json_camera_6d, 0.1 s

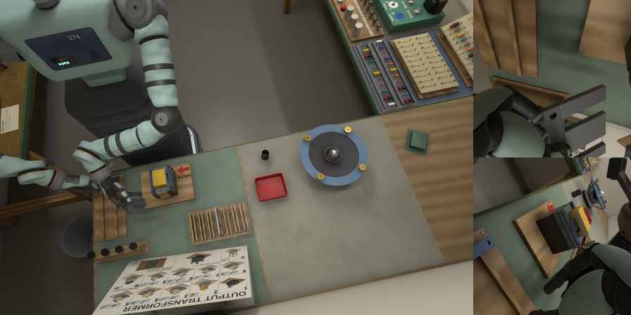R -513 122 1054, 15 61 78, 97 -23 0, 12, tips 13 22 105, 13 57 106, 5 36 62. L -362 152 989, 82 56 -11, 41 -70 -58, 1, tips 13 -32 104, 18 -45 106, 4 -45 105. Base. Camera 1097, -7 -37 -93
{"right": {"position": [-0.513, 0.122, 1.054], "rotation": [-0.179, -0.755, 0.631, 0.973, -0.231, -0.001], "gripper": 0.012, "thumb": [0.013, 0.022, 0.105], "index": [0.013, 0.057, 0.106], "middle": [0.005, 0.036, 0.062]}, "left": {"position": [-0.362, 0.152, 0.989], "rotation": [0.404, -0.434, 0.805, 0.408, -0.702, -0.583], "gripper": 0.001, "thumb": [0.013, -0.032, 0.104], "index": [0.018, -0.045, 0.106], "middle": [0.004, -0.045, 0.105]}, "base": [0.000, 0.000, 0.000]}

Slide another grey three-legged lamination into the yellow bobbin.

{"right": {"position": [-0.542, 0.154, 1.041], "rotation": [-0.180, -0.752, 0.635, 0.973, -0.230, 0.004], "gripper": 0.012, "thumb": [0.013, 0.021, 0.105], "index": [0.013, 0.057, 0.106], "middle": [0.005, 0.037, 0.062]}, "left": {"position": [-0.383, 0.128, 1.006], "rotation": [0.465, -0.531, 0.709, 0.300, -0.658, -0.690], "gripper": 0.000, "thumb": [0.012, -0.043, 0.100], "index": [0.017, -0.036, 0.102], "middle": [0.003, -0.042, 0.103]}, "base": [0.000, 0.000, 0.000]}
